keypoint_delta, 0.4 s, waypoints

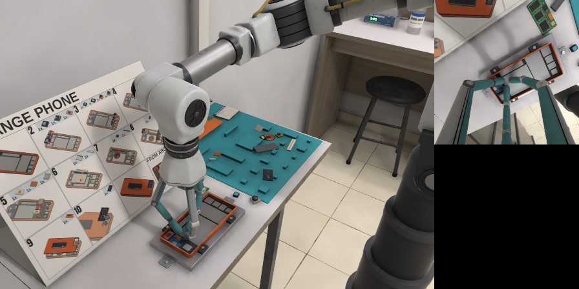R -51 596 557, 0 100 0, 100 0 -9, 11, tips 0 -11 199, 11 6 200, -10 6 200. Base. Camera 626, 1 56 83, 100 -3 0

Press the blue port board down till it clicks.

R500494500495499500504500499t500499500i501501500m498500500 B500500500
